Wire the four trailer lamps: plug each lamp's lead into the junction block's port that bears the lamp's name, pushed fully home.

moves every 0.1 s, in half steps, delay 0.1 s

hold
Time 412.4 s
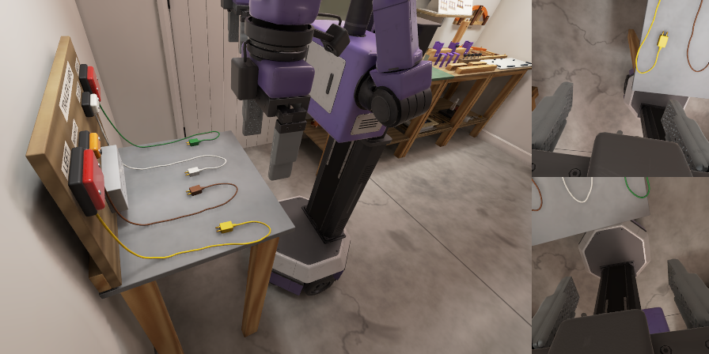C542 R492552438500600500464500593094e496504522 L509553321500600500463500593094e555491391

Le509496493
Le521488483
Le530484476
hold
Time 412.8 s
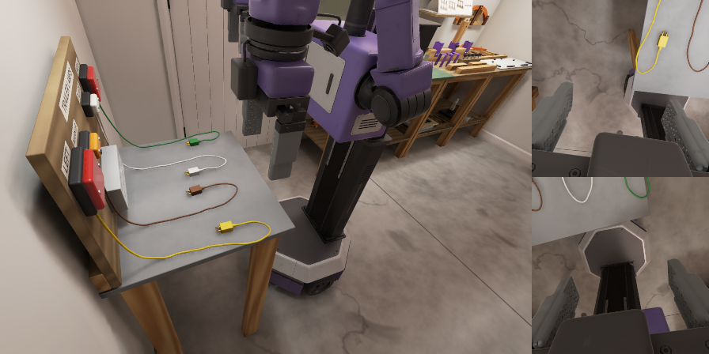C542 R492552438500600500464500593094e496504522 L509553321500600500463500593094e557490389

hold
hold
hold
hold
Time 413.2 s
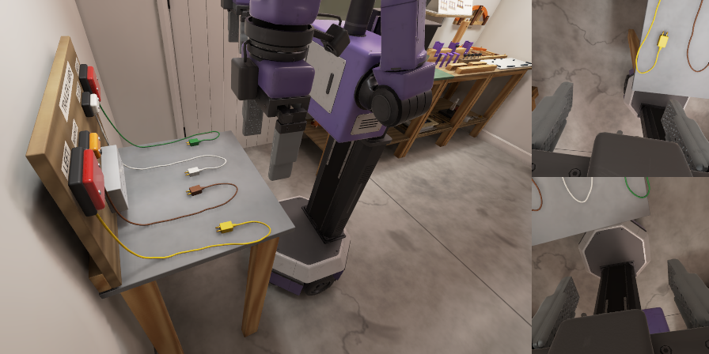C542 R492552438500600500464500593094e496504522 L509553321500600500463500593094e559489388

B498500507
B494500520
L504500499 B489500537
B485499551
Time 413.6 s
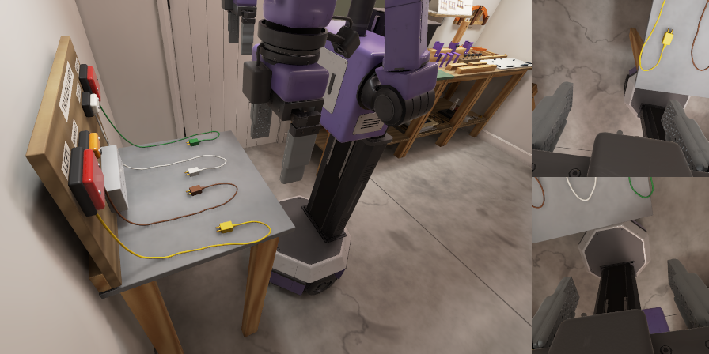C542 R494552435500600500458500591094e495504518 L518554318500600500458500591094e565489387

R507498497 L509498497 B482499562
B480499567
B479499568
B480499566
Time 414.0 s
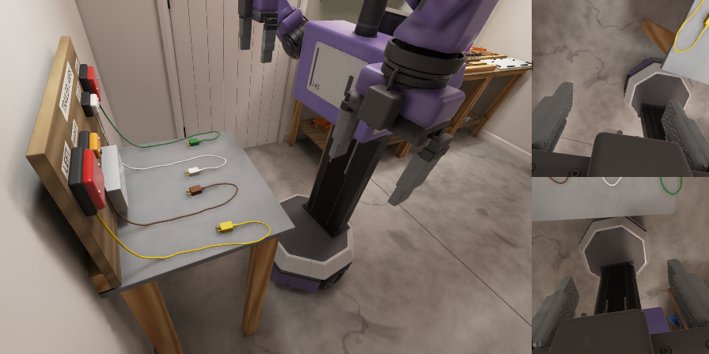C542 R507552421500600500442500581094e490504504 L553553312500600500441500581094e584489389

B483499559
B486499547
B490500532
L494500501 B495500515
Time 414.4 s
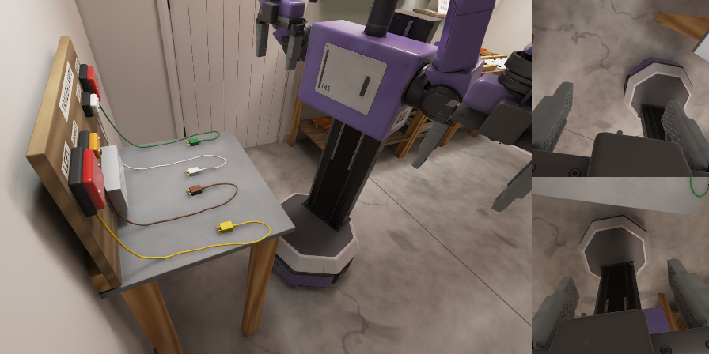C542 R517552413500600500430500572094e489504492 L579553312500600500430500571094e599489393

R495500503
hold
L496502499
R500500500
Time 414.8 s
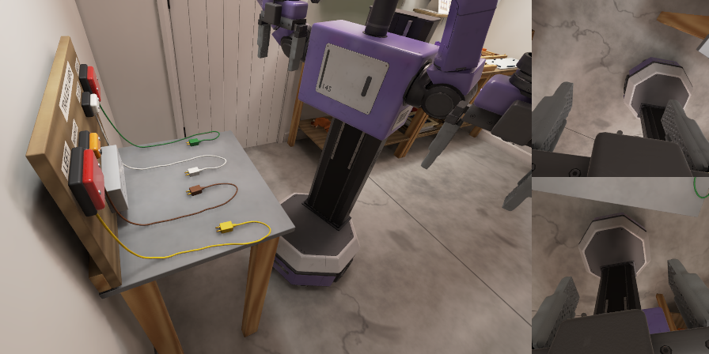C542 R517552413500600500430500571094e489504492 L579553312500600500430500571094e599489393

L502500500
hold
hold
R487518490498502502460
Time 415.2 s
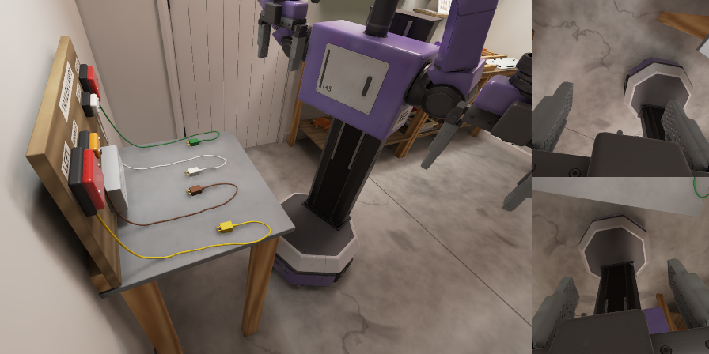C542 R517552413500600500430500571094e489504492 L579553312500600500430500571094e599489393

R475538480497502504460
R459566465495504509460
R445586453490506513481
R434600445487510516500
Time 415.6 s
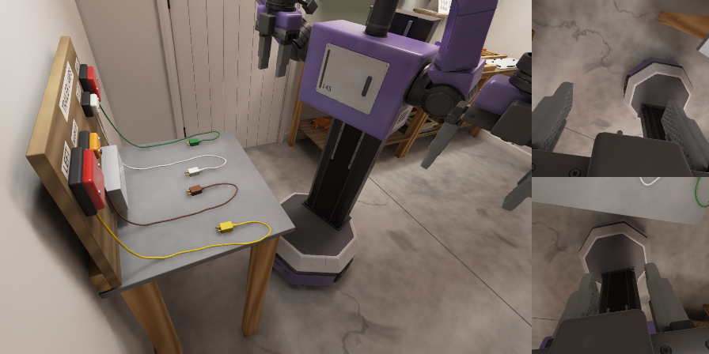C542 R510562408495600497432499573039e486506490 L579553312500600500430500571094e599489393

R428606442485512520500
R426610440482512522500
R426610440480512523500
R426610440480512525500
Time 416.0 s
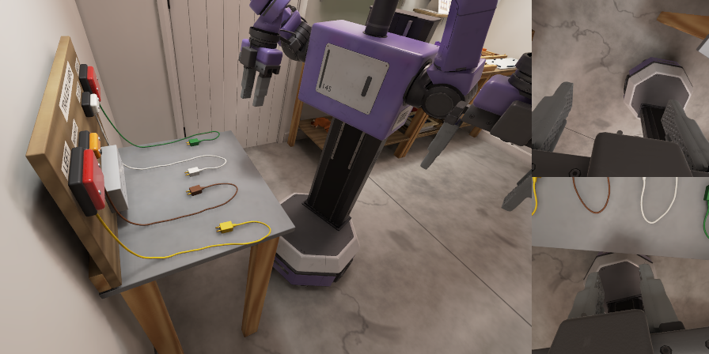C542 R500578399485598490436498577039e483511484 L579553312500600500430500571094e599489393

R426608440480514525500
R426608440480514525500
R426608440480512523500
R428610440480512523500
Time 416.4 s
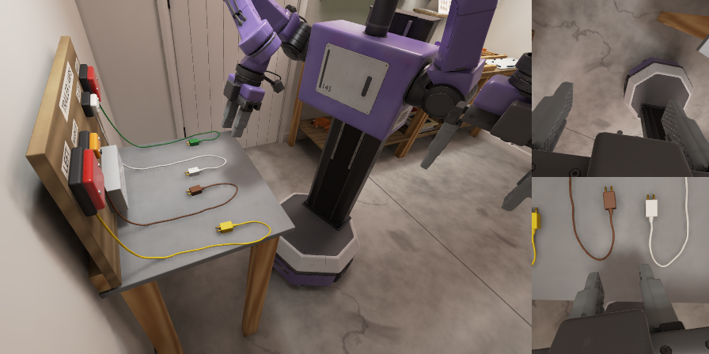C542 R487597389469593481443498582039e480516475 L579553312500600500430500571094e599489393

R430610443482510522500
R434610445485510518500
R439606450487508516500
R450592460
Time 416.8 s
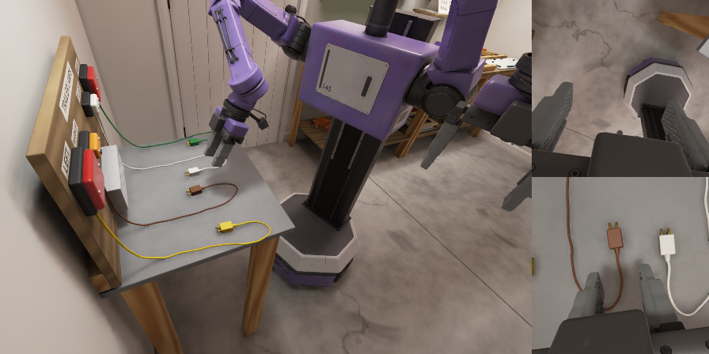C542 R477613381460589476448499585039e479524465 L579553312500600500430500571094e599489393

R462572470
R477544480495500503500
hold
hold
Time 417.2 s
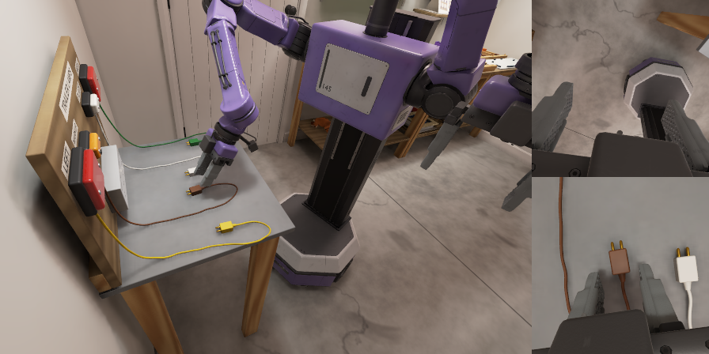C542 R472622377457587475449500586039e478530460 L579553312500600500430500571094e599489393

hold
hold
R494510497
R487522494
R483532491
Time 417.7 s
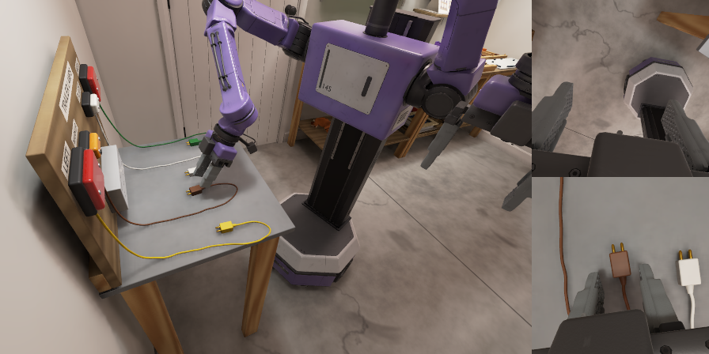C542 R472623376457587474448500586039e478531459 L579553312500600500430500571094e599489393

R481534489
R485530490
R487524492
R493514495
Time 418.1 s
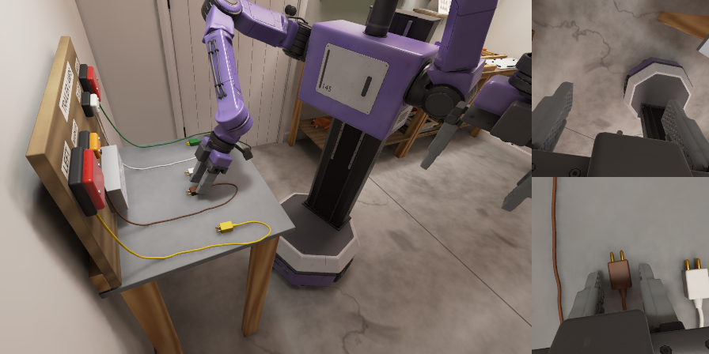C542 R469629375457587474449500586039e478535457 L579553312500600500430500571094e599489393

hold
hold
R500500500500500500461
hold
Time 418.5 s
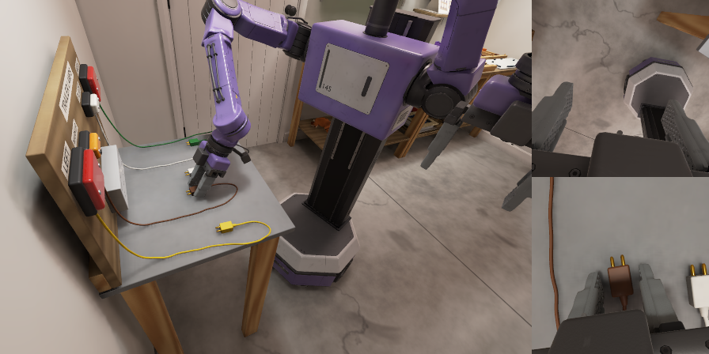C542 R468630374457587474449500586038e478535457 L579553312500600500430500571094e599489393

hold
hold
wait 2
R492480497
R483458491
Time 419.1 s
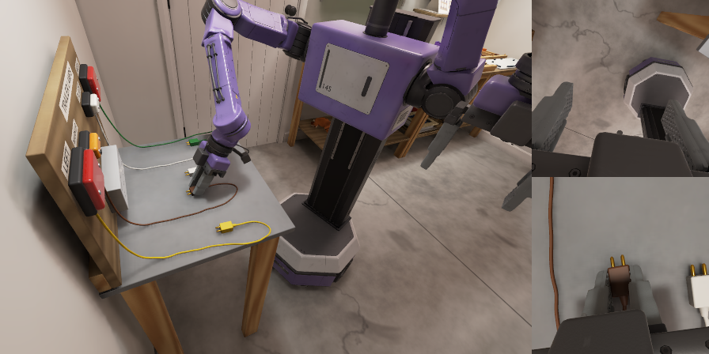C542 R468628374457587474449500586021e478535457 L579553312500600500430500571094e599489393

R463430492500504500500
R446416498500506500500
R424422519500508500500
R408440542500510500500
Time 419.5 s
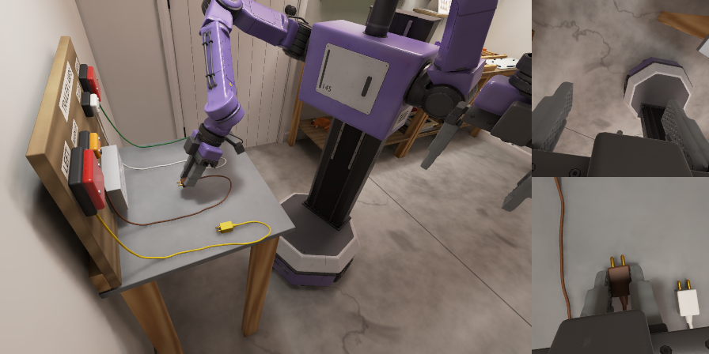C542 R461617374456587475451500587022e477530461 L579553312500600500430500571094e599489393

R395466561500512500500
R387482563500512500500
R383494547
R385498523500506500500
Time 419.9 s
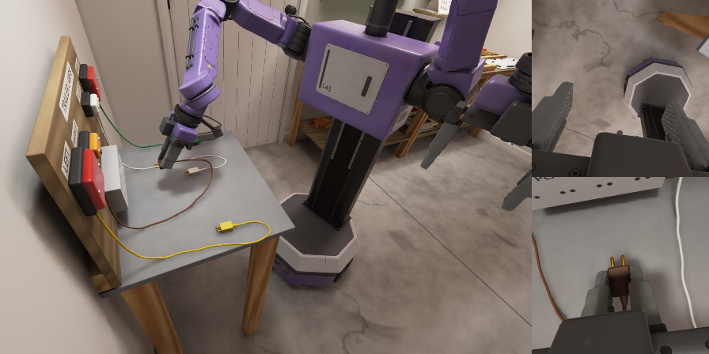C542 R443613383455587478456500590021e474530471 L579553312500600500430500571094e599489393

R403500501
R423500486
R453500487
hold
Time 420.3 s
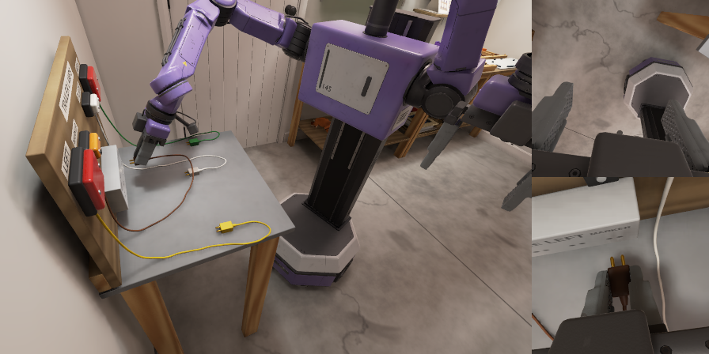C542 R429613382455587479457500590021e473534469 L579553312500600500430500571094e599489393

hold
hold
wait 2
R496498497
R491498495
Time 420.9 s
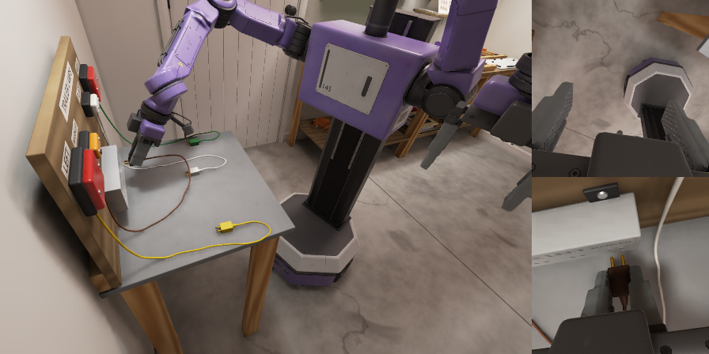C542 R428613382455587478457500590021e473534469 L579553312500600500430500571094e599489393

R487498494
R483500491
R479500491
R474500488
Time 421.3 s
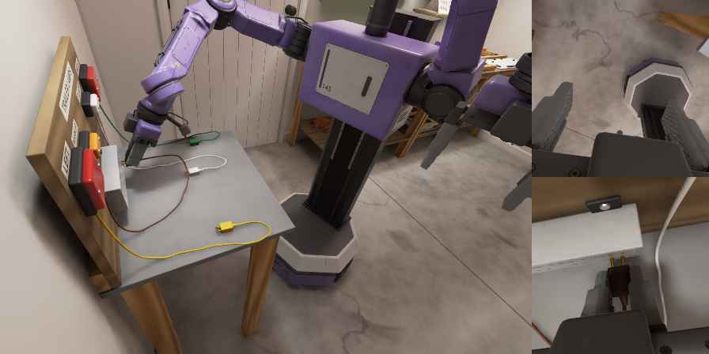C542 R426613381455587479457500590021e473535468 L579553312500600500430500571094e599489393

R466500485
R464500484
R464500484
R470500487
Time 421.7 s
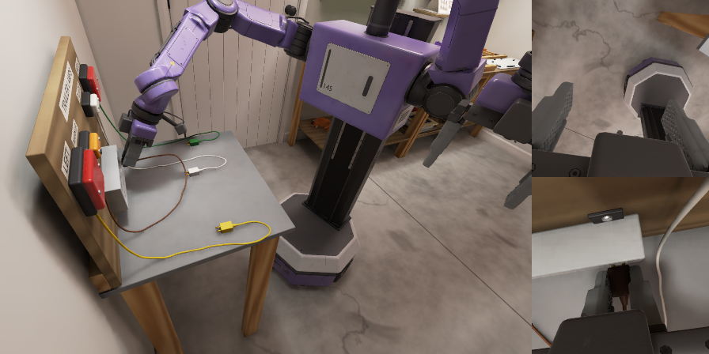C542 R424613380457588480457500590021e474537465 L580553313500600500430500571094e599489393

R483500493
R490500496
R498500500
R504500503
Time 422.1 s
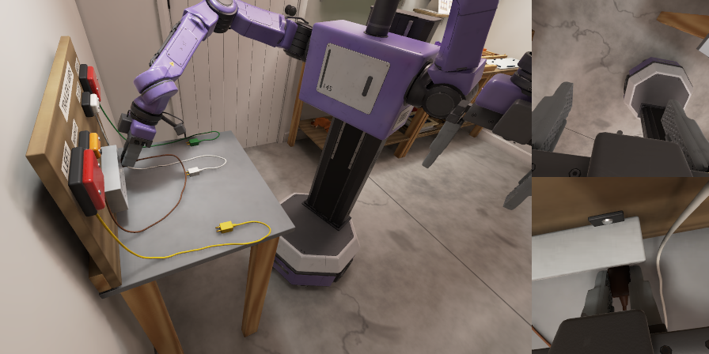C542 R424613380456587479457500590021e473536466 L580553312500600500430500571094e599489393

R504500503
hold
hold
hold
R504500503500500500510
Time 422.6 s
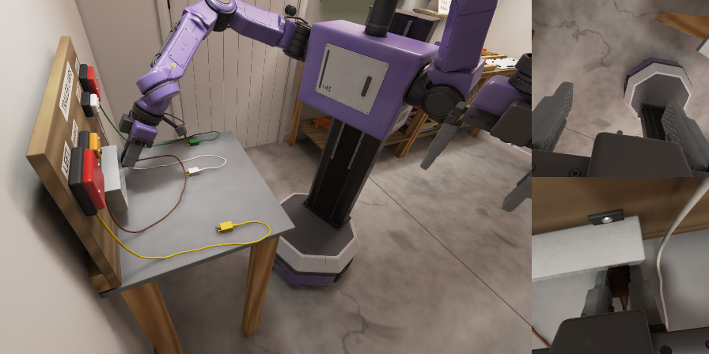C542 R424613380455587478457500590021e473536467 L579553312500600500430500571094e599489393

hold
hold
hold
R502496500
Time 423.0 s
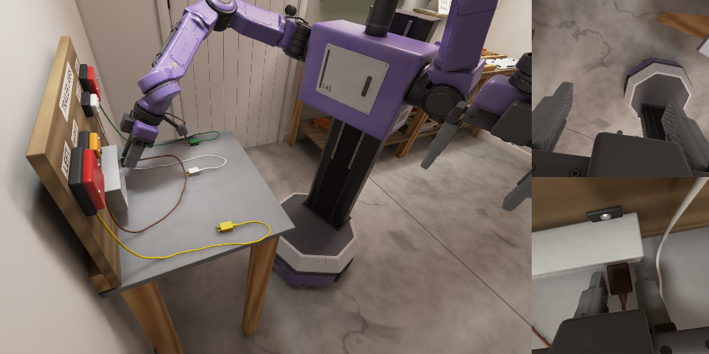C542 R425613380455587478457500590031e473535467 L579553312500600500430500571094e599489393

R512480504
R528462513
R559454523
R588458534e504454549
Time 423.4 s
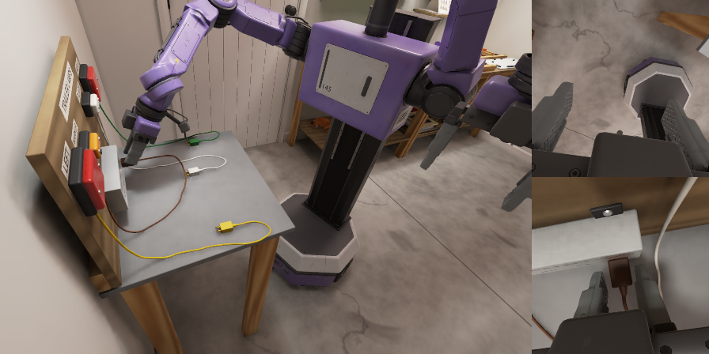C542 R431608383455587478457500590031e474532470 L579553312500600500430500571094e599489393

R611476541500498500500e504458551
R623496545502496500508e505466547
R626518546
R625536544500494498500
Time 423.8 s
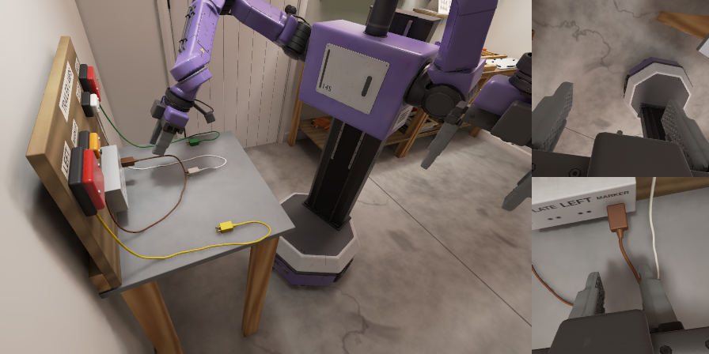C542 R447606389455586478456500590039e474525478 L579553312500600500430500571094e599489393

R615558540
R600574536500496498500
R575576528
R552566518
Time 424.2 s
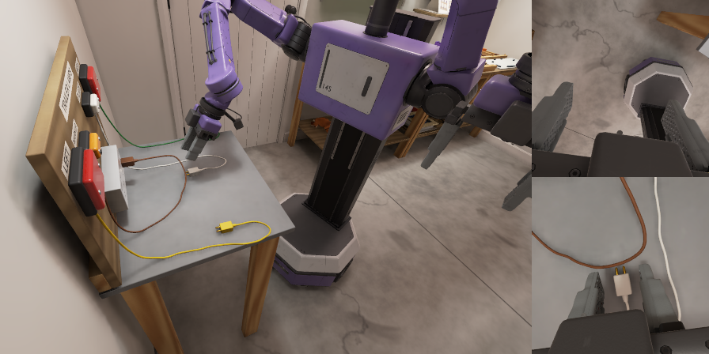C542 R464616394455586477454500589039e474526478 L579553312500600500430500571094e599489393

R529544511
hold
hold
R502502500
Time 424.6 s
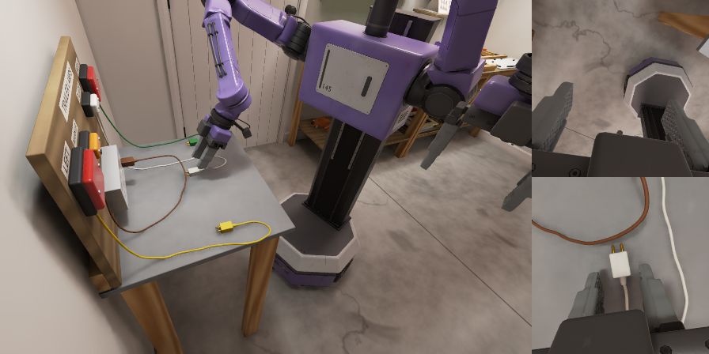C542 R467622396456587477454500589039e474527476 L579553312500600500430500571094e599489393

hold
hold
R494510497
R489522494
R483532491
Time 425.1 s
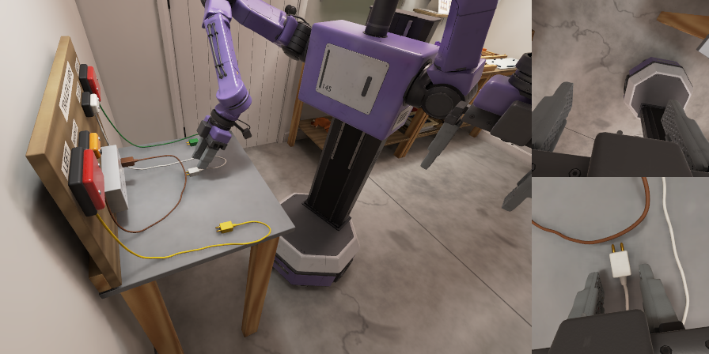C542 R466624395456587477454500589039e474528475 L579553312500600500430500571094e599489393

R481536489
R483532491
R489526494
R492514497
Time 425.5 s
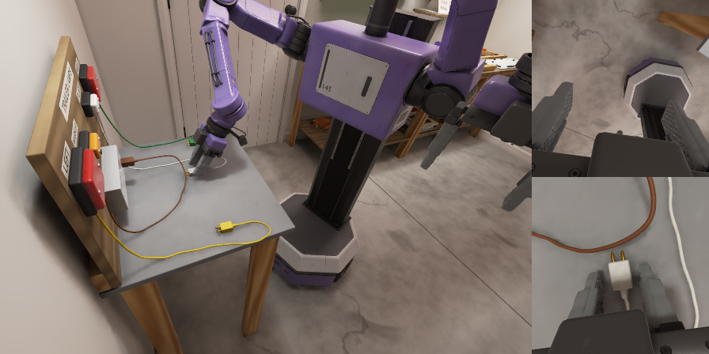C542 R464628394456587477454500589039e473531473 L579553312500600500430500571094e599489393

hold
R498502500
R500502500500500500461
hold
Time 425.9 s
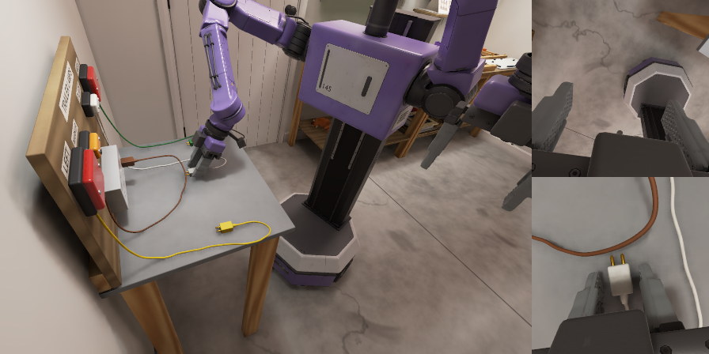C542 R464629394456587477454500589021e473532473 L579553312500600500430500571094e599489393

R500500500
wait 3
R509478505
R519454509
R530420515
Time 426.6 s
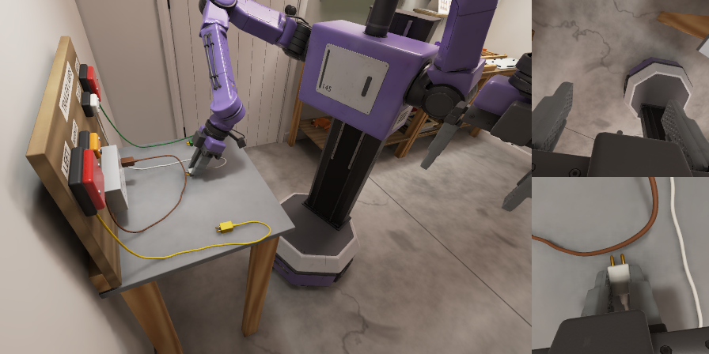C542 R464628394456587477454500589021e473530474 L579553312500600500430500571094e599489393

R533400511e515450537
R513398484500502500500e516458517
R483414451502504500500e516472486
R450444419e513494453
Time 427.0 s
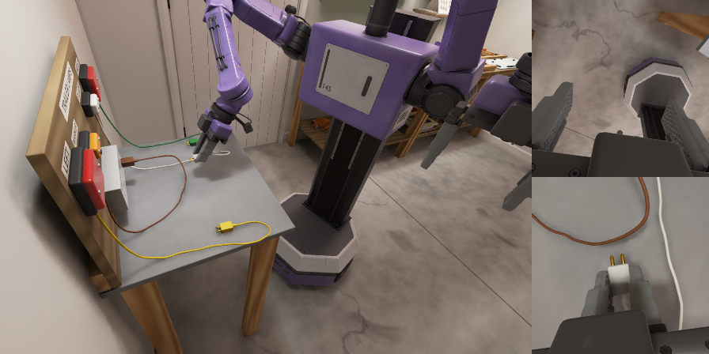C542 R468613394456587477454500589021e476523477 L580553312500600500430500571094e599489393

R428470402500504500500e510516433
R415490394
R409502397498504500500
R403514406
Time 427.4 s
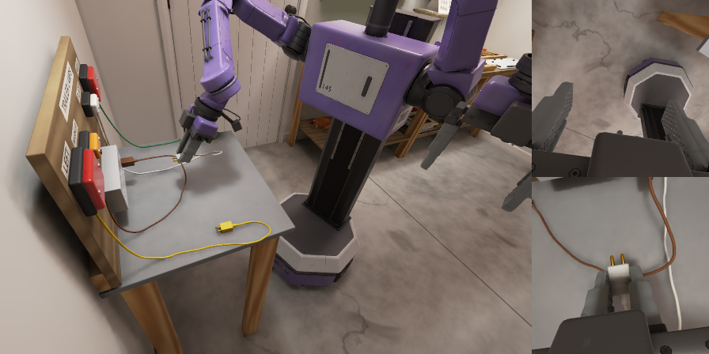C542 R457608379456587479456500590021e477527465 L579553312500600500430500571094e599489393

R401522418
R411526438
R428524456
R455516477
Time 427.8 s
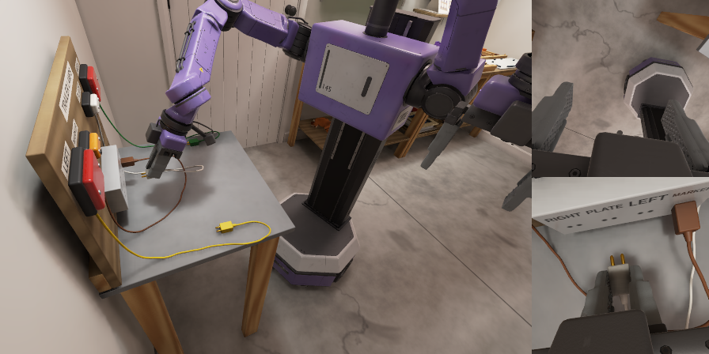C542 R440612365456587479457500591021e479536455 L579553312500600500430500571094e599489393

hold
R490502496500500502500
hold
hold
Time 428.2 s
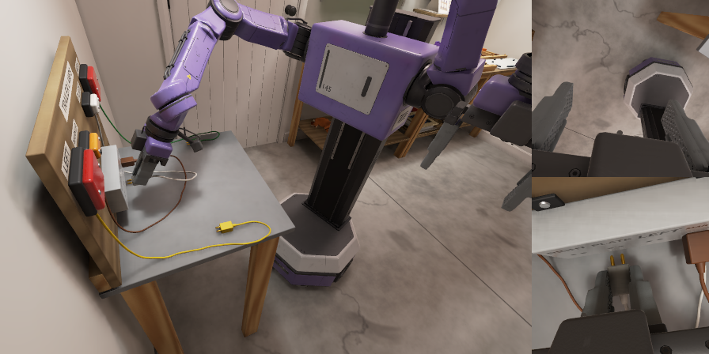C542 R437613364455587479457500590021e479538453 L579553312500600500430500571094e599489393

hold
R496500499
R490500496
R487500494
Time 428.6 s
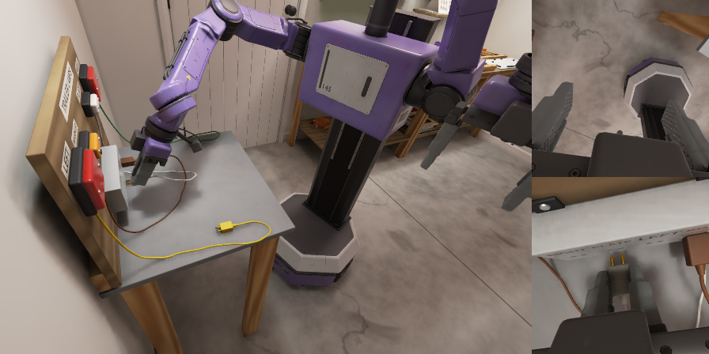C542 R437613364455587479457500590021e479538453 L579553312500600500430500571094e599489393

R483500491
R478500488
R472500487
R466500485
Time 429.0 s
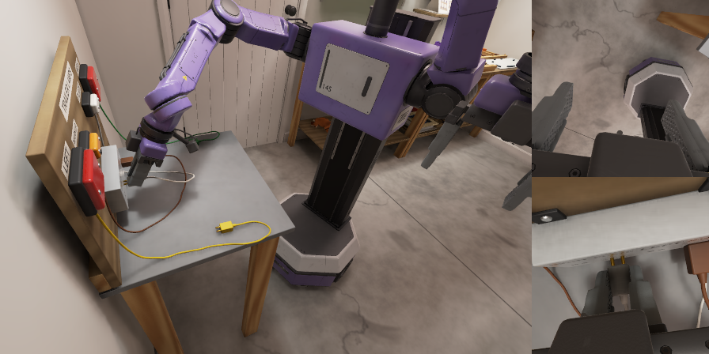C542 R435613363456587479458500591021e480540451 L580553313500600500430500571094e599489393

R462502484
R464502484
hold
R483500493
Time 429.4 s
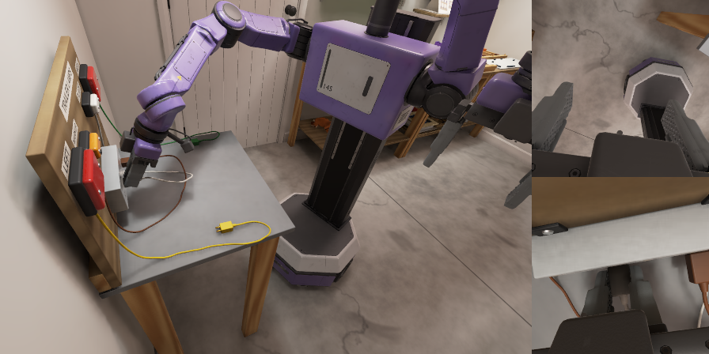C542 R433613362457588480458500591021e480542449 L580553313500600500430500571094e599489393

R490500496
R498500500
R504500503
hold
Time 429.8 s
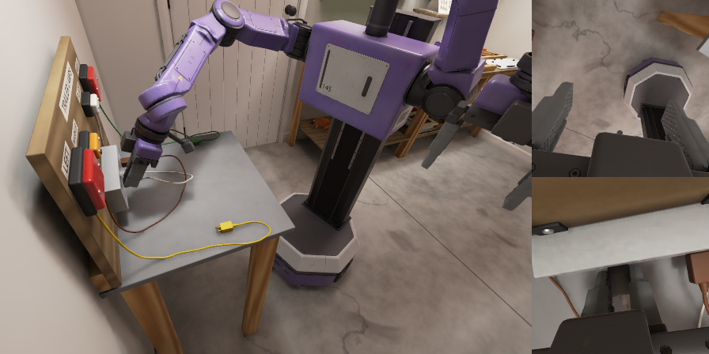C542 R433613362456587479458500591021e480541451 L579553312500600500430500571094e599489393

hold
hold
hold
R504500503500500500510
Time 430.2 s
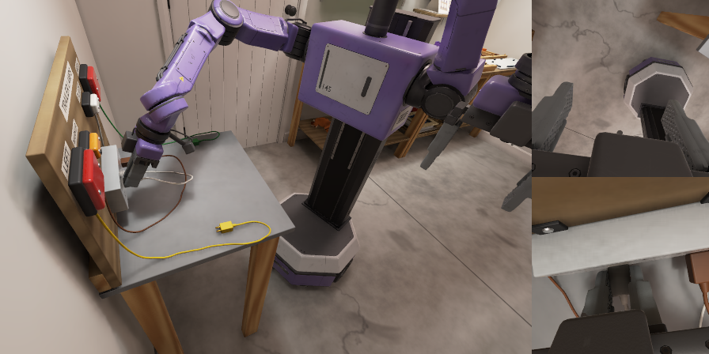C542 R433613362455587479457500591022e480540451 L579553312500600500430500571094e599489393

hold
hold
hold
R502498500
R512482504
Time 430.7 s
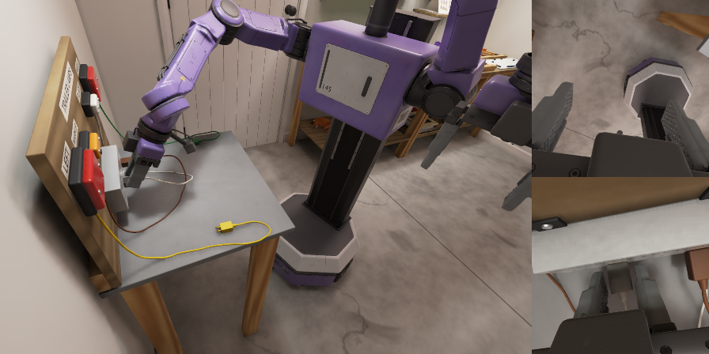C542 R434613362455587479457500591031e480540451 L579553312500600500430500571094e599489393

R527464506
R557452501
R586452493
R610468481
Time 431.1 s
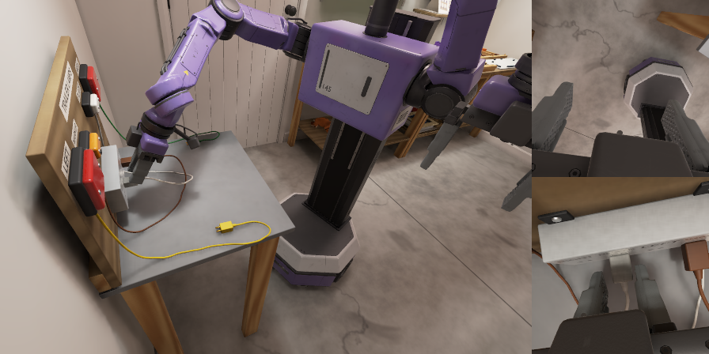C542 R439608363455587479458500591031e480534453 L579553312500600500430500571094e599489393

R622486468500502500508
R627502463500504500500
R630510459500506500500
R630512457500508500500
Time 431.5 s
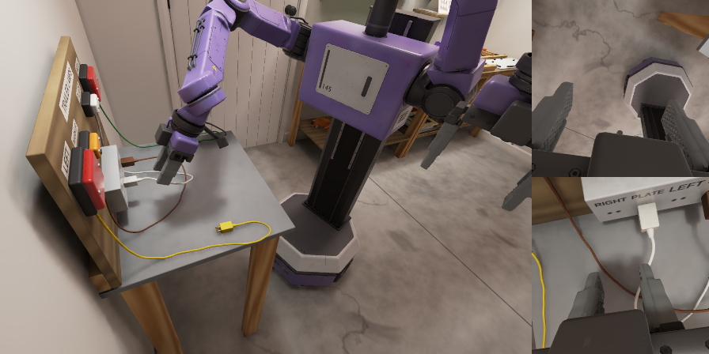C542 R458605358455587479459500591039e486530448 L579553312500600500430500571094e599489393

R630516457500508500500
R628526459500508500500
R623538462500506500500
R612554467500506500500
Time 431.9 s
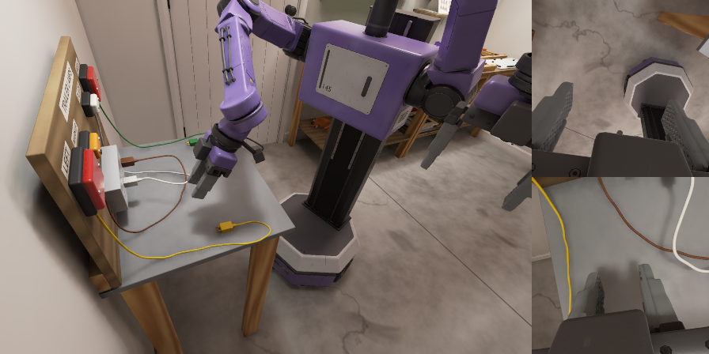C542 R482609350453586482463500593039e495531438 L579553312500600500430500571094e599489393

R600568471
R576566477
R555558484
R531538493
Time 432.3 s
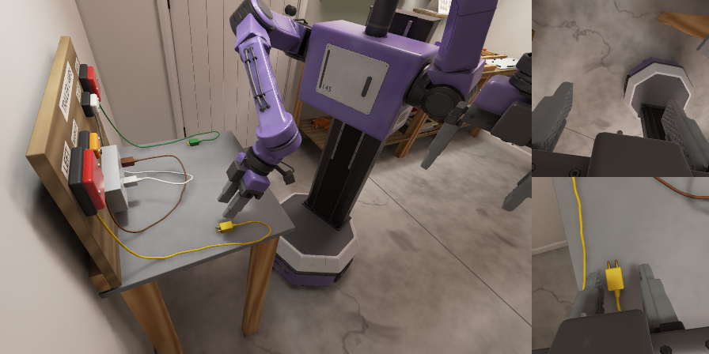C542 R494618347453586483465500594039e502537430 L579553312500600500430500571094e599489393

hold
hold
hold
hold
